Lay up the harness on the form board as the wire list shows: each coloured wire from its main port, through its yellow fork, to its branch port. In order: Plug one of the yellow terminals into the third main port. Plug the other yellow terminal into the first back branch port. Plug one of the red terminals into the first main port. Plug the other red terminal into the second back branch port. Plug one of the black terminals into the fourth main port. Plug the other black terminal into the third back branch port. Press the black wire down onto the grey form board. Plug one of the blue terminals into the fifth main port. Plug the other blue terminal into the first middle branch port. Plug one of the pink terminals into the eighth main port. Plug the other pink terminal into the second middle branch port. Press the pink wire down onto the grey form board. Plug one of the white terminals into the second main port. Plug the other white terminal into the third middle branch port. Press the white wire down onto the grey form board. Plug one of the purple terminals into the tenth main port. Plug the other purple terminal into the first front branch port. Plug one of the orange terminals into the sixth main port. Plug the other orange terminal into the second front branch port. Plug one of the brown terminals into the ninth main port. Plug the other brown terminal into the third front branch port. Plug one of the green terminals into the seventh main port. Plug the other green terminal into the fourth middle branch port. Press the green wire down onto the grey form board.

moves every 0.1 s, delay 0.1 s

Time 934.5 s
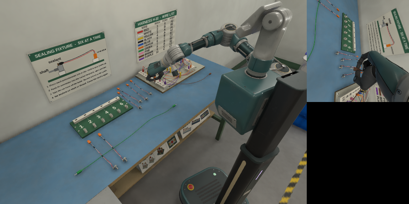C541 R503659482496593537401501486000t517536606i521555608m507545563r490543556l478541551e603600500

Ri500489493
hold
hold
hold
R501500498i498491494
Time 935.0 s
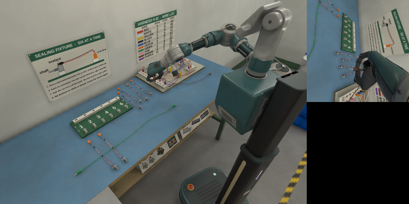C541 R503659482496593537401501487000t516536606i523554608m507545563r490543556l478541551e603600500

hold
hold
R500500499t503511494i495493496
hold
hold
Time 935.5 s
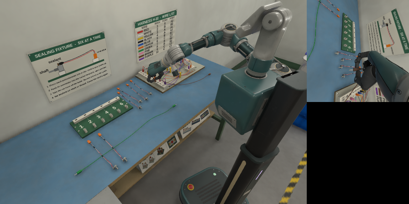C541 R503659482496593537401501487000t515536606i524554608m507545563r490543556l478541551e603600500

Ri497490494 B500499500
B503494500
B508484500
B515471500
R502500502 B521458500
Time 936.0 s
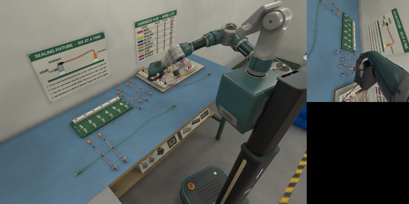C541 R506660486497593537401502487000t515536606i523555609m507545563r490543556l478541551e607600505

B526449500
B528445500
B528445500
B526450500
B522458500
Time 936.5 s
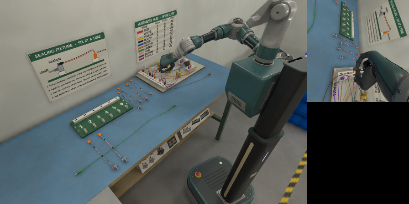C541 R525660511496593537401501487000t516536606i523555609m507545563r490543556l478541551e625600529

B516469500
B509481500
hold
hold
hold
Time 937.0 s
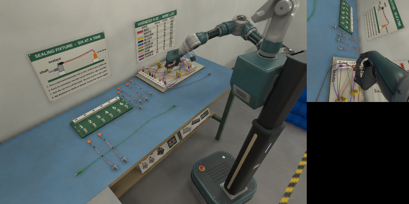C541 R531659519496593537401501487000t516536606i523555609m507545563r490543556l478541551e630600536

hold
hold
hold
hold
hold
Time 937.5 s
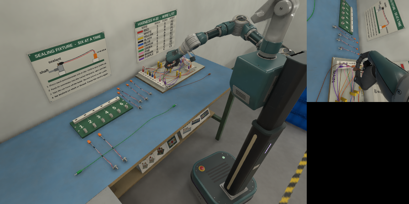C541 R531659519496593537401501487000t516536606i523555609m507545563r490543556l478541551e631600536

hold
hold
hold
Rt503511494i498489493
hold
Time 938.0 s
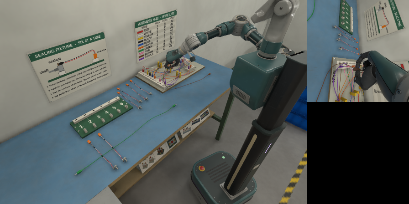C541 R531659519496593537401501487000t516536606i522555609m507545563r490543556l478541551e631600536

hold
R496507502507494505500
R491515505514489509500
R489520506517486511500t503513493i502487491
R488519505518485512500t503511494i502488492
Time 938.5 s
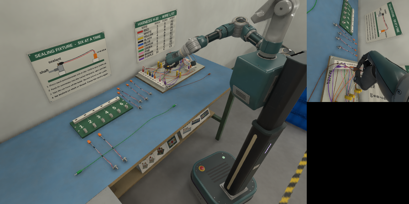C541 R527664521483585549403495475000t517536606i519555609m507545563r490543556l478541551e631604538

R489519505518485512500t503514492i503486490
R490519505518485512500t502512493i502487491
R489519507518485512500t502512494i503488492
R489519507518485512500t502514493i503486491
R489519507517485512500t502516491i503485489
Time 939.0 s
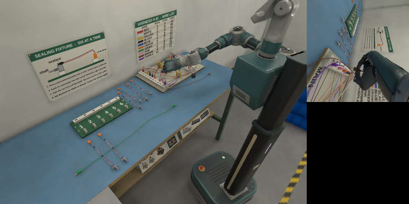C541 R520673526453561564415489448000t517536606i519555609m507545563r490543556l478541551e635621540

R490518506516486512500t503518489i504483487e512541500
R493512504511491508500t503520488i504481485e507526499
Rt503519488e502511499
R499499499t503517490i504483487l500501499
Rt502513493i503487490m500500499r500501499
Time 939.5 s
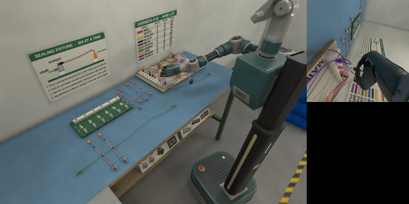C541 R517677528439545565424490435000t516536606i519555609m507545563r490543556l478542551e638632540

Rt501511494i502488492
hold
hold
hold
hold
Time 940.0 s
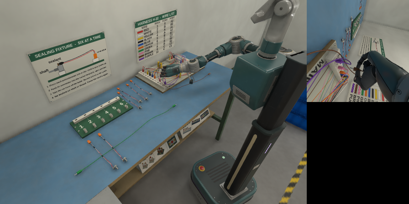C541 R517677528439545565424490436000t516536606i520555609m507545562r490544555l478542550e638632540

hold
hold
hold
hold
hold
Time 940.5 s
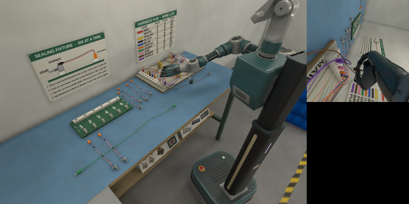C541 R517677528439545565424490436000t516536606i520555609m507545562r490544555l478542550e638632540

hold
hold
hold
hold
hold
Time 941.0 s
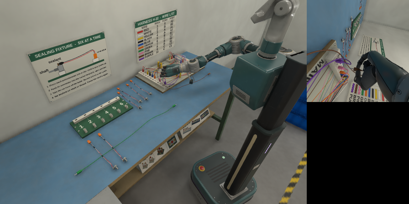C541 R517677528439545565424490436000t515536606i520555608m507545562r490544555l478542550e638632540

hold
hold
hold
hold
Rt502510496i501489493m500500501r500500501
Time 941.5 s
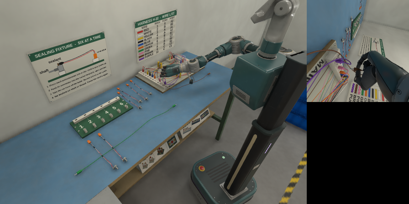C541 R517677528439545565424490436000t515536606i520555608m507545562r490544555l478542550e638632540

hold
hold
hold
hold
hold
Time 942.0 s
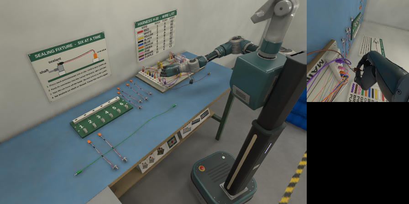C541 R517677528439545565424490436000t515536606i519555608m507545563r490543556l478542550e638632540

hold
hold
hold
hold
hold
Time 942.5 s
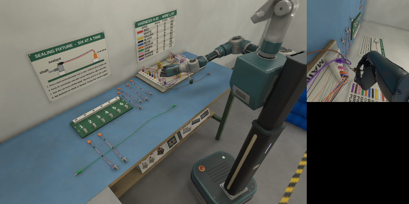C541 R517677528439545565424490436000t515536606i519555608m507545563r490543556l478542550e638632540

Rt501510495i502488492
hold
hold
Ri500490493
hold
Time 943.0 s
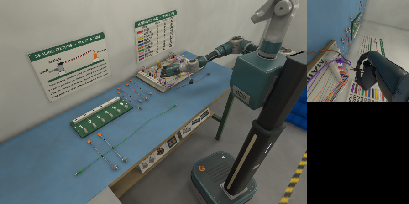C541 R517677528439545565424490436000t513536606i521554608m507545563r490543556l478542550e638632540

hold
Rt503510495i502489492
hold
hold
hold
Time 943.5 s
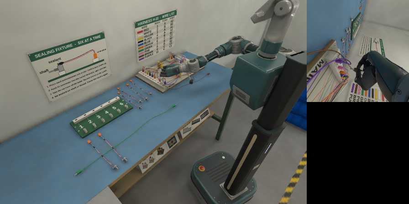C541 R517677528439545565424490436000t514536606i519555608m507545563r490543556l478542550e638632540

hold
hold
hold
R499510498499500500500
R499520498497500501500
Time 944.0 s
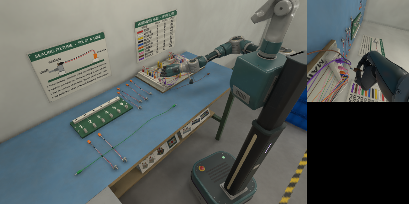C541 R517678528439545565424489436000t514535606i519555608m507545563r490543556l478542550e638633540

R499527498496500502500
R499525498496500502500
R499520499
R499512498
R499505499t505512494i502489493
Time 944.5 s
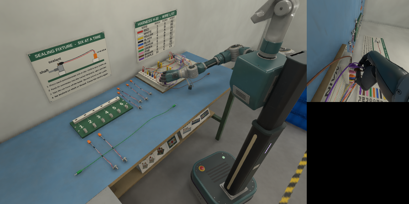C541 R517689527438547563424485436000t514535606i519555608m507545563r490543556l478542550e639645537

R500502498500499500500
Rt505514493i502487492l501499501
Rt504516491i500485490
Rt505518489i501483488
Rt505521487i503480485
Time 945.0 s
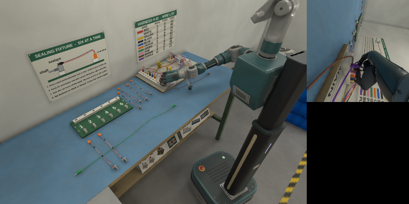C541 R517690527437547562425485436000t515535606i519555609m507545563r490543556l478541551e639646537

R500502498t506524484i505478482
R500505499
R500508499i505477482
R500510499
R500510499
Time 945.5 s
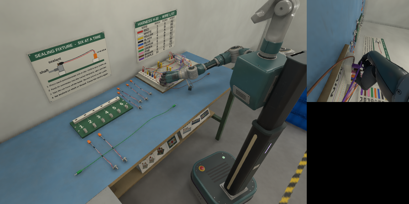C541 R517691527437547562425484436000t515536606i519555609m507545563r490543556l478541551e639647536

R501512499
hold
R500510499
R500507498
hold
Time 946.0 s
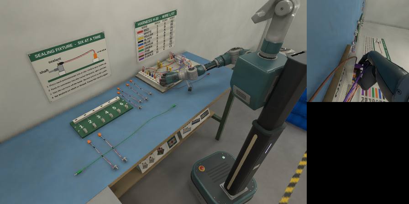C541 R517693528437547562425484436000t515536606i519555609m507545562r490543556l478541551e640649536

hold
R500503499t506523485i505478482
R500500499t505515491i503485489m500499504r500498502l500499501
Rt503503499i500499496m500499506r500499503l500499503
R501499498t503495500i499507498m500497509r500498508l500499505
R505494494t503494501i499508499m500499509r500498507l501499505
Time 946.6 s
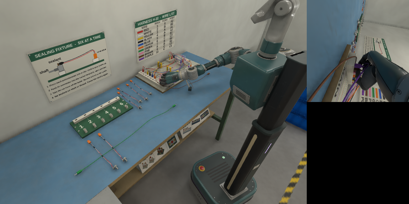C541 R517693528437548562425484436000t516535606i518558608m506543568r490542560l478540554e640648536

R508488490t502494501i499507500m500500505l500499503
R510485488t500498500i499503500m500501504r500500502l500500502
R510485488i499500500m500502504r500500502l500500502
R507490493i500499500m500502502
Rm500501500
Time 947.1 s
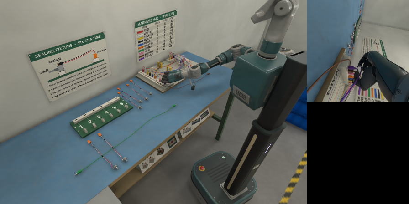C541 R521686523437547562425484436008t518531606i518564608m506543576r490540566l478540558e643644538

Rm500500498l501500501
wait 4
R499499498
hold
hold
R499500499
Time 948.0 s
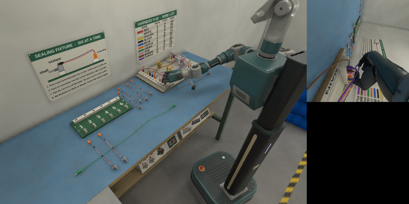C541 R521686523437547562425485436008t518531606i518563608m507544574r490540566l479540559e642644538

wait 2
R501485498e499485504
R503470497500501500500t500499500i500501500e500472508
R509454499499503500500e503458511
R517451502496507499500e510458511
R531461512493514498500e521469510
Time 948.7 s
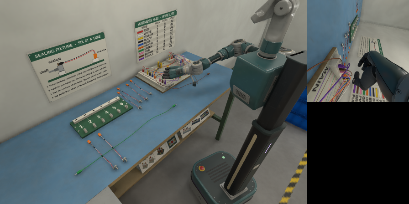C541 R523673523439548563423484438009t518530606i518564608m507543574r490540566l479540559e644630542

R542480521490520498500e530486508
R549494527488524498500e534497506
R550499529487525498500e534500504
R549502528487525497500e531501502
R549502528488526497500e530501501
